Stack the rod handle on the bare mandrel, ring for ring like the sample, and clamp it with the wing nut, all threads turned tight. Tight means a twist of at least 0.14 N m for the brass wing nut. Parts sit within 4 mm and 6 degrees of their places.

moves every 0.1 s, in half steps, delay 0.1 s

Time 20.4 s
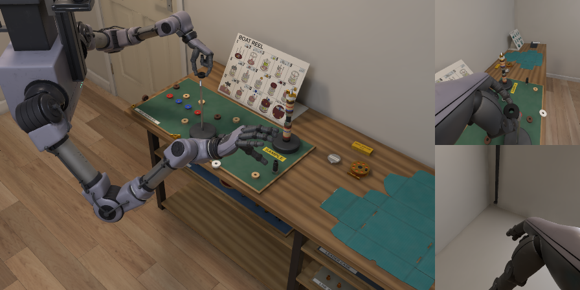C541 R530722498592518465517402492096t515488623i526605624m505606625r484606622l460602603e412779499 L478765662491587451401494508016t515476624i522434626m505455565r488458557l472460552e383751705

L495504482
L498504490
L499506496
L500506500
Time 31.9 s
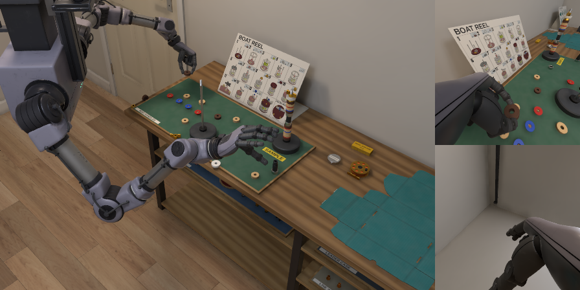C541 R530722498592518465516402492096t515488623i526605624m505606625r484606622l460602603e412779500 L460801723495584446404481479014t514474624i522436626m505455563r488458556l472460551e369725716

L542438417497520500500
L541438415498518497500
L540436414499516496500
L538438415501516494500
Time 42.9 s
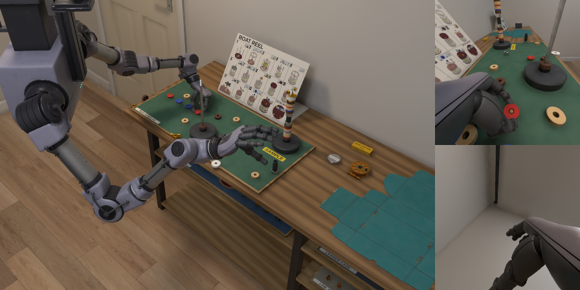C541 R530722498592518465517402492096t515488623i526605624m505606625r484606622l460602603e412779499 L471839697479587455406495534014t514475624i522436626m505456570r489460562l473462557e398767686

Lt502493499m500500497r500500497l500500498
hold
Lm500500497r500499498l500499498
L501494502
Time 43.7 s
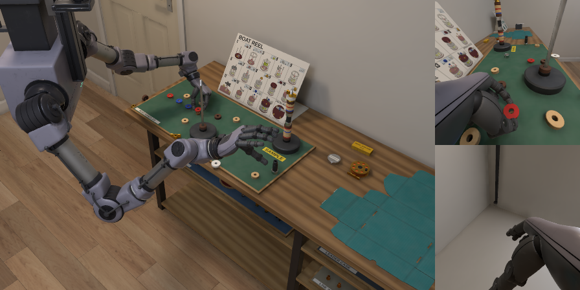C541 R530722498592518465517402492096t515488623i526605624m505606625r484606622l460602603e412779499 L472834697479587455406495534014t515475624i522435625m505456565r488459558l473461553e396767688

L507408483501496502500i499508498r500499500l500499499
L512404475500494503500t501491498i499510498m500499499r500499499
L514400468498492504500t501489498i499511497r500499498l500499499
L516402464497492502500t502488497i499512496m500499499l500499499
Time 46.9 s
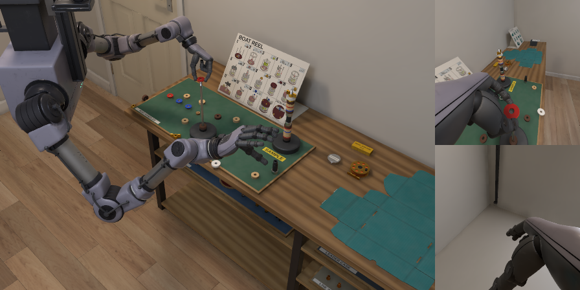C541 R530722498592518465517402492096t515488623i526605624m505606625r484606622l460602603e412779499 L478770659490587452401493508015t516476624i522436626m505455565r488458557l472460552e384757700

L500510500
L500512500
L500516500
L500520500
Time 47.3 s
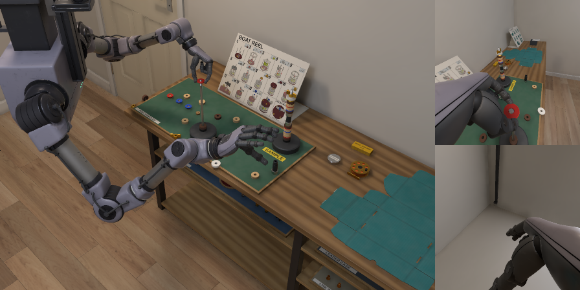C541 R530722498592518465517402492096t515488623i526605624m505606625r484606622l460602603e412779499 L478772659490587452401493508015t516476624i522436626m505455565r488458557l472460552e383759700

L500526500t500492498m500501500l500501501
L500536500
L500546500
L500554500
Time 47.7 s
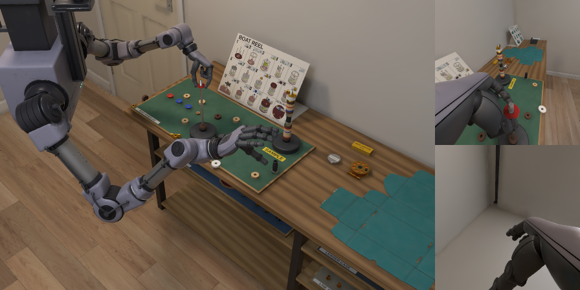C541 R530722498592518465517402492096t515488623i526605624m505606625r484606622l460602603e412779499 L478777659490587452401493508014t515475624i522436626m505456565r488458557l472461553e382762697

L500566500
L500572500
L500580500
L500580500t502492499
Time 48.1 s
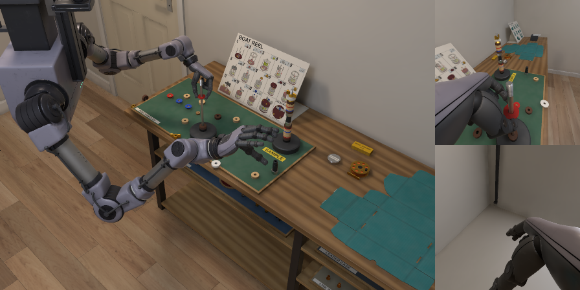C541 R530722498592518465517402492096t515488623i526605624m505606625r484606622l460602603e412779499 L478791659490587452401493508014t514475624i522436626m505456565r488458557l473461553e380769691

L500578500
L500578500t503490498i499509497l500499499
L500576500t503489498i499510497m500499499r500500499
L500576500t502487497i499512496m500499498l500499499
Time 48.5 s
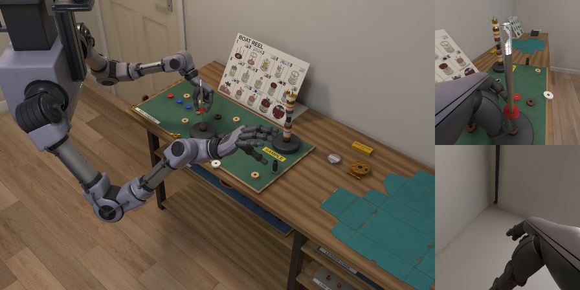C541 R530722498592518465517402492096t515488623i526605624m505606625r484606622l460602603e412779499 L478810659490587452401493508014t515475624i522436626m505456565r488458557l472460552e378777683

L500568500t502486497i499513496l500500499
L500558500t502484496i499514495l500500499
L500544500t503487497i499512496r500499499
L500530500t503489498i499511497
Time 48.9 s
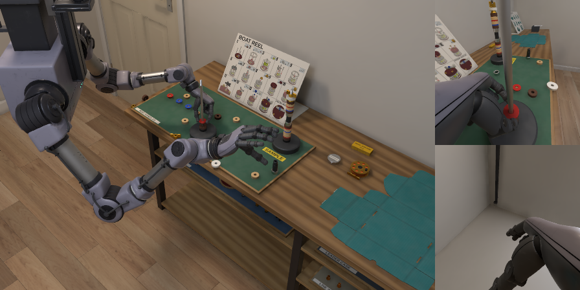C541 R530722498592518465517402492096t515488623i526605624m505606625r484606622l460602603e412779499 L478823659490587452401493508014t514475624i522436625m505455563r488458556l472460551e378781676

L500520503t503493499i500506499
L501512502m500500501r500501501l500500501
L500508500i499507498
Lt501493499m500501502r500501502
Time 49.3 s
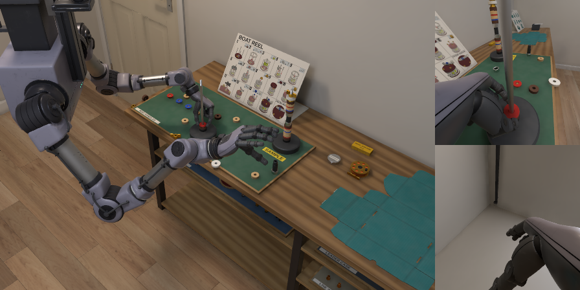C541 R530722498592518465517402492096t515488623i526605624m505606625r484606622l460602603e412779499 L478828659490587452401493508015t516475624i522435626m505455563r488457556l472460551e378782674

L500502500
L500502500
hold
hold
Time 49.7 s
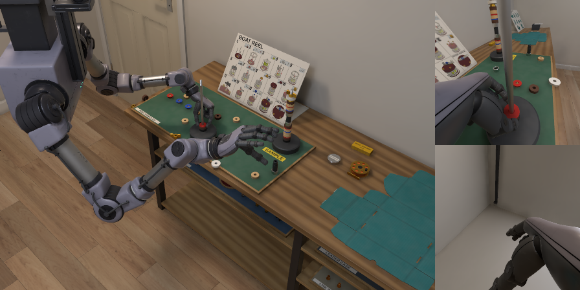C541 R530722498592518465517402492096t515488623i526605624m505606625r484606622l460602603e412779499 L478828659490587452401493508014t516476625i522436626m505456565r488458558l472460552e378783673

hold
Lt500493499i499506499
Lt500497499i500502499
Lt500501500i500500499
Li500499500
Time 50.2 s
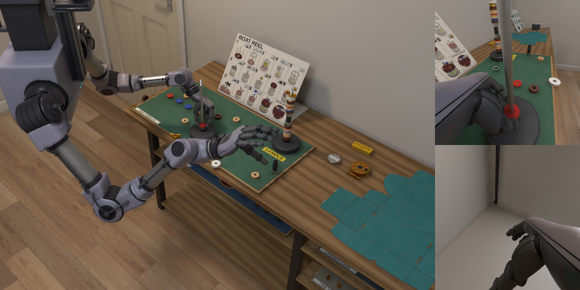C541 R530722498592518465517402492096t515488623i526605624m505606625r484606622l460602603e412779499 L478828659490587452401493508015t515476625i522435626m505456565r488458558l472460552e378783673

Lt500501500
Lt500501500i500499500
Lt500502500i500498500
Lt500505500i500494500m500500502r500501502l500501501
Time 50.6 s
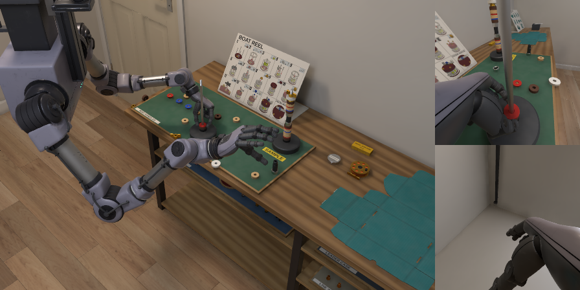C541 R530722498592518465517402492096t515488623i526605624m505606625r484606622l460602603e412779499 L478829659490587452401493508018t515478625i522434626m505456565r488458558l472460552e378783673

Lt500503500m500501505r500501505l500501504
Lt500501500m500500506r500501505l500501505
Lt500498500m500500506r500501505l500501505
L502500510t500501500i500497500
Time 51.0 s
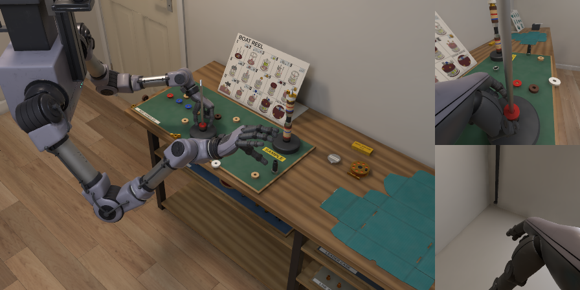C541 R530722498592518465517402492096t515488623i526605624m505606625r484606622l460602603e412779499 L478829659490587452401493508023t515481625i523428626m505456571r489459563l473461556e378783673

L506498523t500504500i501495500r500500502l500501502
L512490545t500504500m500500501r500500501
L520482564500498500500m500500501r500500501
L537484574500488500500l500500501
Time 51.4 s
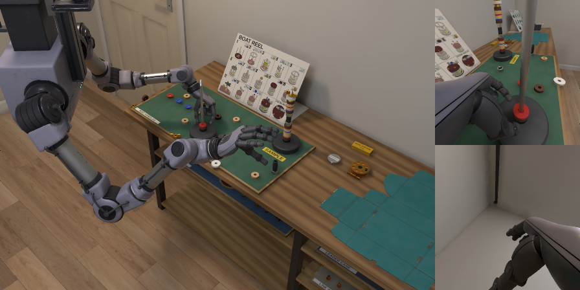C541 R530722498592518465517402492096t515488623i526605624m505606625r484606622l460602603e412779499 L479828664490587452401493508028t515483625i523424626m505456573r489460565l473462559e380780676

L554492574500476500500
L565502562502466499500
L572508550500462497500
L570514537500462497500
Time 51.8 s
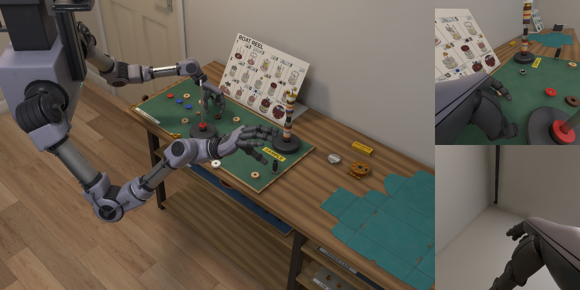C541 R530722498592518465516402492096t515488623i526605624m505606625r484606622l460602603e412779499 L492826680499587451401493489029t515484625i523423626m505456574r489460566l473462560e389776679

L567516529502462499500
L556514522502466499500
L546512517502472499500
L532508512502482499500
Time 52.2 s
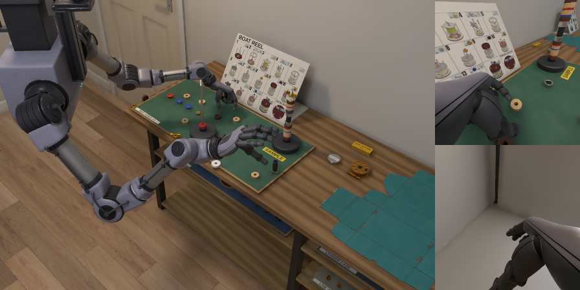C541 R530722498592518465516402492096t515488623i526605624m505606625r484606622l460602603e412779500 L506829687513587452407494465029t515484625i523423626m505456574r489460566l473462560e400776673

L521506505502488499500
L509504503
hold
hold
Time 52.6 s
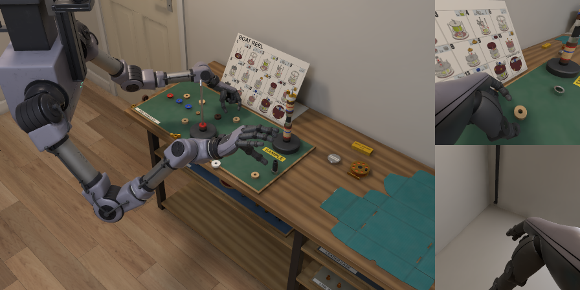C541 R530722498592518465517402492096t515488623i526605624m505606625r484606622l460602603e412779500 L510830688516587453410494458029t515484625i523423626m505456574r489460566l473462560e404776670

hold
L507502493
L514508485
L522520480
L524530478
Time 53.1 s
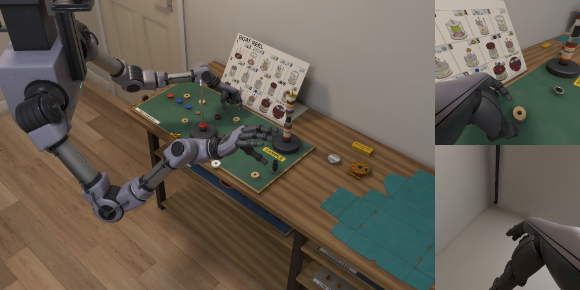C541 R530722498592518465517402492096t515488623i526605624m505606625r484606622l460602603e412779499 L511831687516587453410494458029t515484625i523423626m505456574r489460566l473462560e406776668

L517534483
L507532493t500498500i500503500
L502524499502498499500t500496499i500504499
L500514500t500491499i499508499m500500498r500500498l500500498
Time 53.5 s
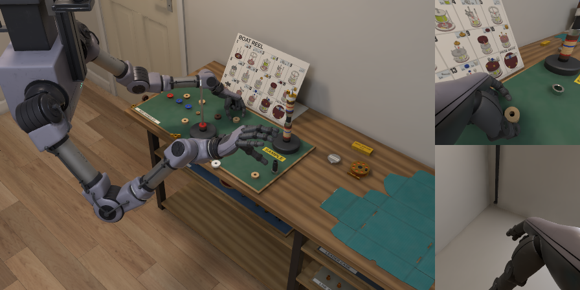C541 R530722498592518465516402492096t515488623i526605624m505606625r484606622l460602603e412779500 L515837683516587453410494458028t515484625i523424626m505456574r489460566l473462560e412774664

L499508498500500500500t500499500i500501500m500500501r500500501l500500499
Lm500500501r500500501l500500501
Lm500500501l500500501
Lt500499500i500502500
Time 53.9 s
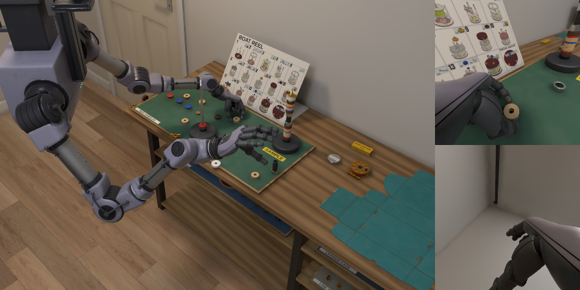C541 R530722498592518465517402492096t515488623i526605624m505606625r484606622l460602603e412779499 L515839683517587453410495457022t515480624i523428626m505456574r489460566l473462559e413774663

Lt500495500i500505500
hold
Lt500495500i500505500
Lt500496500i500505500
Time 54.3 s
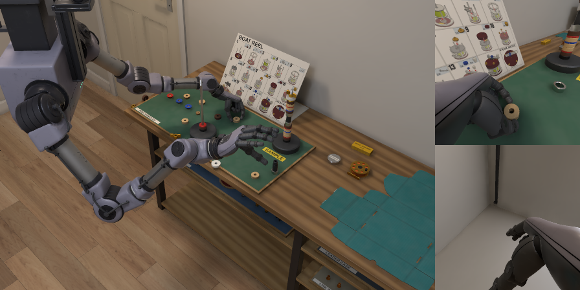C541 R530722498592518465517402492096t515488623i526605624m505606625r484606622l460602603e412779499 L515839683517587454410495457018t515477624i522431626m505456574r489460566l473462560e413774663

Lt500496500i500505500
Lt500497499i500504499r500500499
Lt500491498i499508497m500500497r500500497l500500498
Lt501486496i499513495
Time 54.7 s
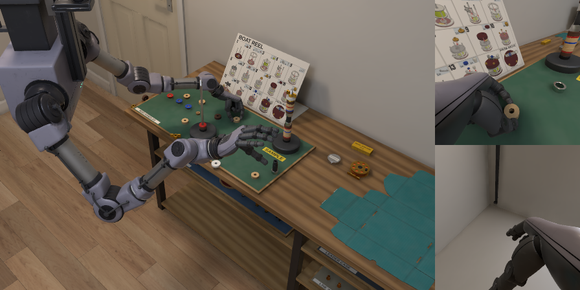C541 R530722498592518465517402492096t515488623i526605624m505606625r484606622l460602603e412779499 L515839683517587454410495457015t515475625i522434626m505456574r489460566l473462560e413774663

Lt502486496m500500497r500500497l500500497
Lt502485496i499513496m500500497r500500497
Lm500500497r500500497l500500498
Lm500500497r500500497l500500498
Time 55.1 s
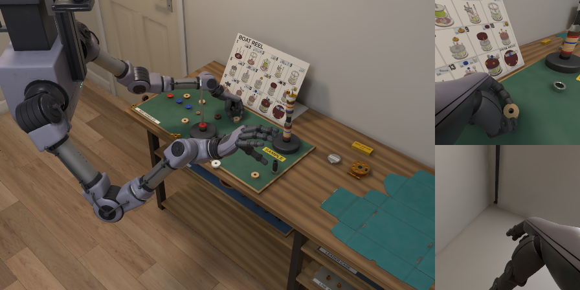C541 R530722498592518465517402492096t515488623i526605624m505606625r484606622l460602603e412779499 L515839683517587454410495457013t514474624i522435625m505456570r489460562l473462556e413774663

hold
Lt503486497m500500497r500499497l500499498
hold
L500496500m500500497r500499498l500499498
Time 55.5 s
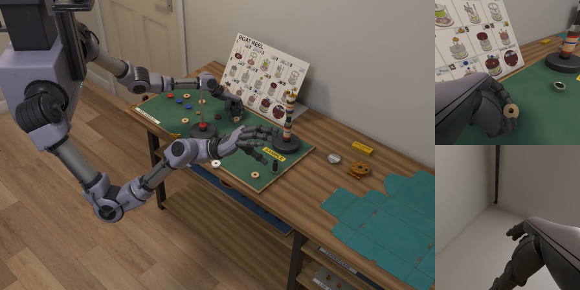C541 R530722498592518465517402492096t515488623i526605624m505606625r484606622l460602603e412779499 L515839683517587454410495457013t514474624i522435625m505456567r488459559l473462554e413774663

L500486500
L497466500m500499498r500499499l500499498
L496442498500502500500
L489422498499506498500
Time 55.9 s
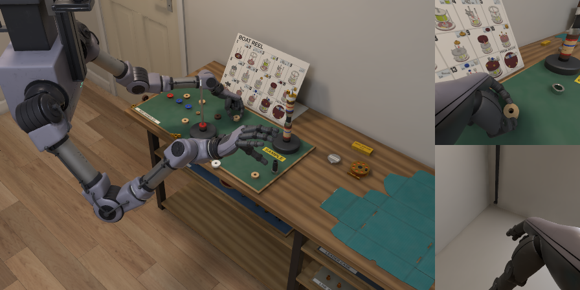C541 R530722498592518465517402492096t515488623i526605624m505606625r484606622l460602603e412779499 L514837683517587454410495457013t514473624i522435625m505456564r488458557l473461552e411775664

L478408496496512498500
L465400492496516498500
L459398490496520498500
L455398485496524498500
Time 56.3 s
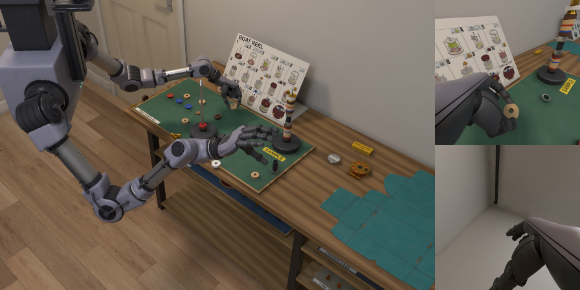C541 R530722498592518465517402492096t515488623i526605624m505606625r484606622l460602603e412779499 L510817682515586452407496464013t514473624i522435625m505455563r488458556l472460551e402776671

L454402486496524498500
L450400484497524500500
L449402482498526501500
L450404481498526501500
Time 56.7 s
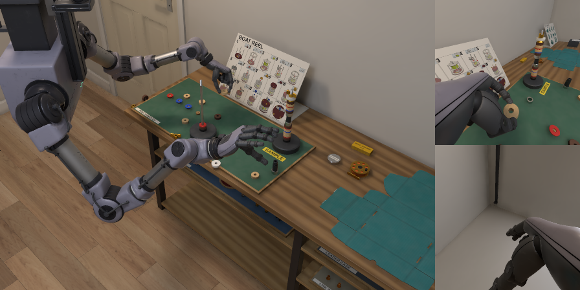C541 R530722498592518465517402492096t515488623i526605624m505606625r484606622l460602603e412779499 L501798679509586449403497477013t514473624i522435625m505455563r488458556l472460551e392771685

L449404479500526500500
L448408475501524502500t504486497m500500499r500499499
L452418473502522503500
L459432470502518503500
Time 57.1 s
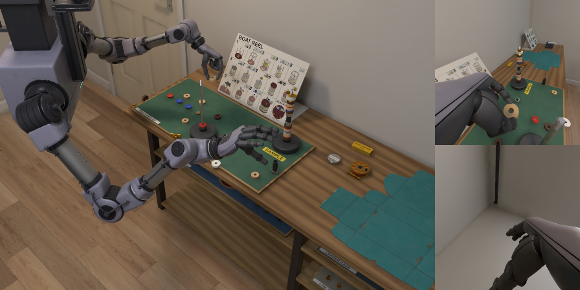C541 R530722498592518465517402492096t515488623i526605624m505606625r484606622l460602603e412779499 L488775674498586450400496497013t514473624i522435625m505455563r488457556l472460551e386758699

L465450468501514502500
L475472471498510501500
L487492478
L496502483
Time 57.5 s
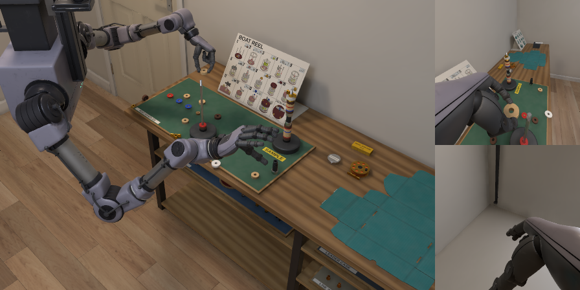C541 R530722498592518465517402492096t515488623i526605624m505606625r484606622l460602603e412779499 L481765669493587452400495507013t515474624i522435625m505455562r488457555l472460551e382748706

hold
hold
hold
hold
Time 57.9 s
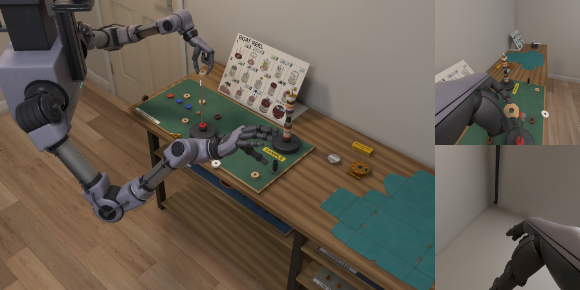C541 R530722498592518465517402492096t515488623i526605624m505606625r484606622l460602603e412779499 L480765666491587451400495508013t515474624i522435625m505455562r488457555l472460551e382749706

L497500492501500502500
L495502486
L495504479502500503500
L493506476
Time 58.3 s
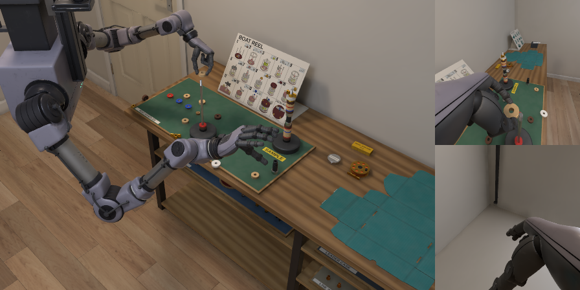C541 R530722498592518465517402492096t515488623i526605624m505606625r484606622l460602603e412779499 L479765664491587452401494508013t515474624i522435625m505455562r488457555l472460551e383750705

L494504477501500502500
L496504483501500504500
L498504490
L499504496500500500500
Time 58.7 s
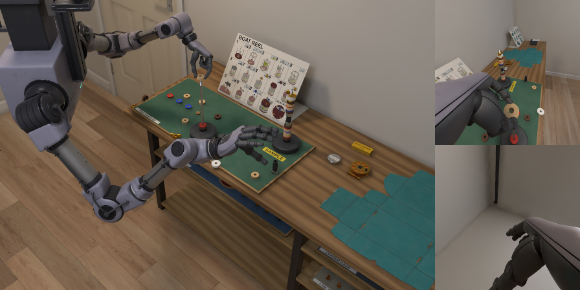C541 R530722498592518465517402492096t515488623i526605624m505606625r484606622l460602603e412779499 L478766660488587452401491508013t515474624i522435625m505455562r488457555l472460551e385755701

L500506500
L500506500
L500508500
L500510500
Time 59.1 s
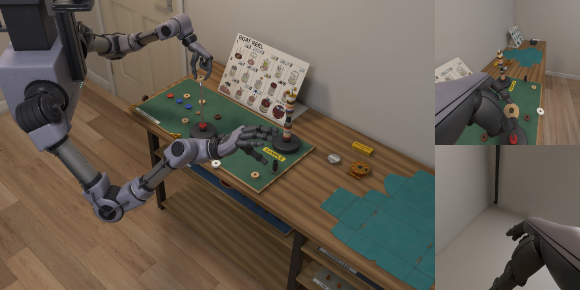C541 R530722498592518465517402492096t515488623i526605624m505606625r484606622l460602603e412779499 L478768659489587452401491508013t515474624i522435625m505455562r488457555l472460551e385757701

L500510500
L500514500
L500520500
L500528500
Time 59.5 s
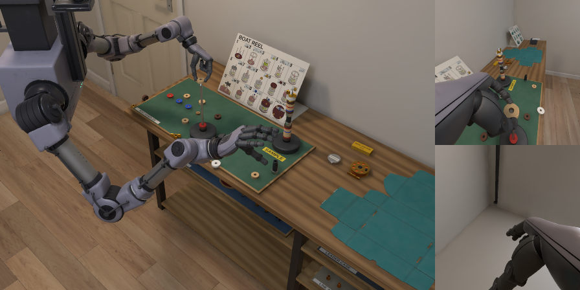C541 R530722498592518465517402492096t515488623i526605624m505606625r484606622l460602603e412779499 L478770659489587452401491508013t515474624i522435625m505455562r488457555l472460551e384758700

L500538500
L500550500
L500564500
L500574500
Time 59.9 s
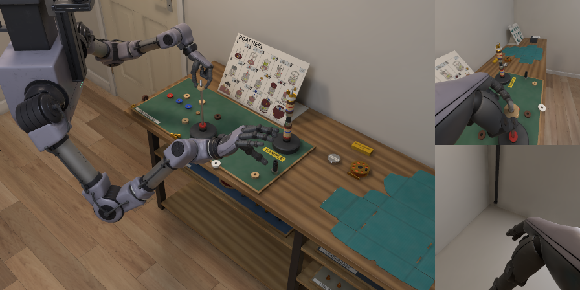C541 R530722498592518465517402492096t515488623i526605624m505606625r484606622l460602603e412779499 L478779659489587452401491508013t515474624i522435625m505455562r488457555l472460551e382762697

L500586500
L500594500
L500598500
L500596500
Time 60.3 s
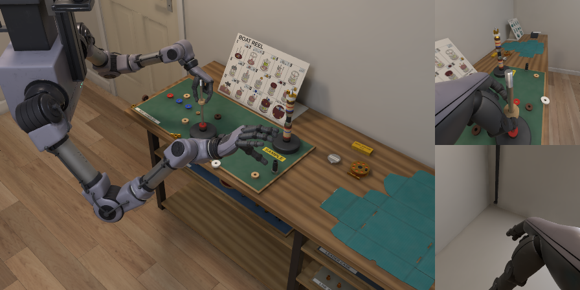C541 R530722498592518465517402492096t515488623i526605624m505606625r484606622l460602603e412779499 L478799659488587452401491508013t515474624i522435625m505455562r488457555l472460551e379772688

L500586500
L500574500
L500564500
L500550500
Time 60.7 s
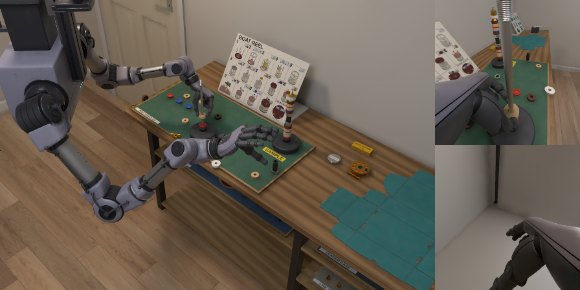C541 R530722498592518465517402492096t515488623i526605624m505606625r484606622l460602603e412779499 L478816659488587452401491508013t515474624i522435625m505455562r488457555l472460551e378779679

L500536500
L500524500
L500518500
L500512500
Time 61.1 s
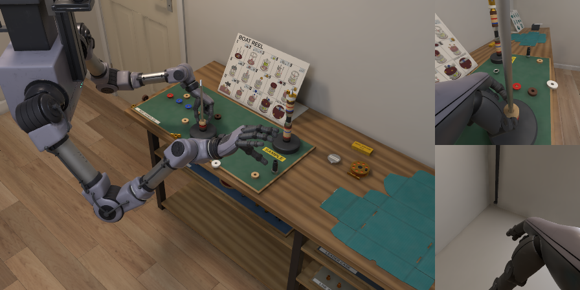C541 R530722498592518465517402492096t515488623i526605624m505606625r484606622l460602603e412779499 L478824659489587452401491508013t515474624i522435625m505455562r488457555l472460551e378781675

L501506502
hold
L500500500
hold
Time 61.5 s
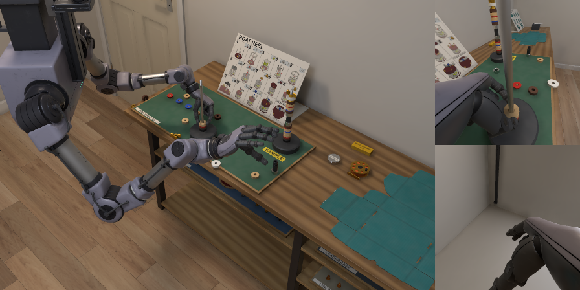C541 R530722498592518465517402492096t515488623i526605624m505606625r484606622l460602603e412779499 L478825659489587452401491508013t515474624i522435625m505455562r488457555l472460551e378782675

hold
Lt501493498i499507498
Lt500499500i500501500
Lt500501500i500499500
hold
Lt500501500i500499500
Li500499500
Lt500504500i500496500
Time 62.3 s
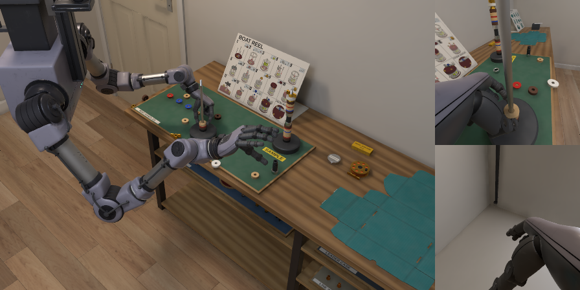C541 R530722498592518465517402492096t515488623i526605624m505606625r484606622l460602603e412779499 L478825659489587452401491508017t515476625i522432625m505455562r488457555l472460551e378782674

hold
Lm500501504r500502503l500501503
Lm500502507r500501505l500501504
L502500506t500502500i500497500m500502507r500501505l500501505
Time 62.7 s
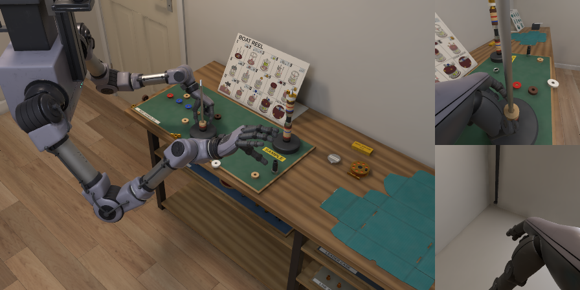C541 R530722498592518465517402492096t515488623i526605624m505606625r484606622l460602603e412779499 L478825659489587452401491508022t515479625i523429625m505456565r488458557l473461553e378782674

L503500515t500504500i500495500m500500506r500501506l500501505
L508494533t500504500m500499505r500501505
L514486551r500501504
L511482572i500499500l500500501
